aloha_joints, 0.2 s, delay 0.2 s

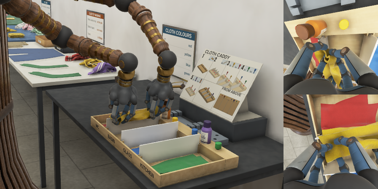R joints -72 61 107 109 -52 -99 -18, 536 -75 919, -12 22 -97, 90 -40 -20, 0, tips 0 -4 175, 28 0 179, 0 15 179, -27 0 179. L joints 3 86 -127 66 -78 70 38, 700 17 918, -13 22 -97, 91 -36 -20, 0, tips 0 4 175, 28 0 179, -1 -14 179, -28 0 179. Torso joints 501. Base. Camera 627 -1693 1521, 0 96 -29, 100 1 3
[0.058, 1.504, -2.211, 1.158, -1.353, 1.217, 0.657, 0.00, 0.000, 0.004, 0.175, 0.028, 0.000, 0.179, -0.001, -0.014, 0.179, -0.028, 0.000, 0.179, -1.254, 1.064, 1.862, 1.898, -0.907, -1.726, -0.309, 0.00, 0.000, -0.004, 0.175, 0.028, 0.000, 0.179, 0.000, 0.015, 0.179, -0.027, 0.000, 0.179, 0.501, 0.000, 0.000, 0.000]

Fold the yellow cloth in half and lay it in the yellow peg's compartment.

[0.016, 1.465, -2.218, 1.078, -1.352, 1.229, 0.635, 0.00, 0.000, -0.003, 0.171, 0.028, 0.000, 0.179, 0.000, 0.002, 0.170, -0.027, 0.000, 0.179, -1.223, 1.044, 1.877, 1.860, -0.882, -1.720, -0.319, 0.00, 0.000, 0.004, 0.170, 0.028, 0.000, 0.179, 0.000, 0.003, 0.172, -0.027, 0.000, 0.179, 0.501, 0.000, 0.000, -0.001]
